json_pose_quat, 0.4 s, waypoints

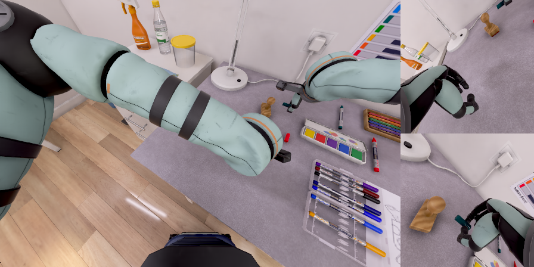R 616 -312 47, 0 0 -100, 82 -58 0, 2, tips 15 28 90, 16 48 91, 6 38 53. L 482 -88 38, 0 -4 -100, -100 -3 0, 6, tips 15 -26 91, 15 -53 92, 5 -36 62. Base. Head 0 33. Camera 289 -2 387, 55 0 -84, 0 -100 0
{"right": {"position": [0.616, -0.312, 0.047], "rotation": [0.002, -0.888, -0.460, 0.000], "gripper": 0.002, "thumb": [0.015, 0.028, 0.090], "index": [0.016, 0.048, 0.091], "middle": [0.006, 0.038, 0.053]}, "left": {"position": [0.482, -0.088, 0.038], "rotation": [0.014, 0.716, -0.697, 0.013], "gripper": 0.006, "thumb": [0.015, -0.026, 0.091], "index": [0.015, -0.053, 0.092], "middle": [0.005, -0.036, 0.062]}, "base": [0.000, 0.000, 0.000], "head": [-0.001, 0.576]}

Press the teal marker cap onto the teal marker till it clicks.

{"right": {"position": [0.616, -0.311, 0.048], "rotation": [0.002, -0.888, -0.460, 0.001], "gripper": 0.000, "thumb": [0.016, 0.034, 0.088], "index": [0.017, 0.042, 0.088], "middle": [0.006, 0.038, 0.052]}, "left": {"position": [0.481, -0.087, 0.038], "middle": [0.005, -0.037, 0.063]}}
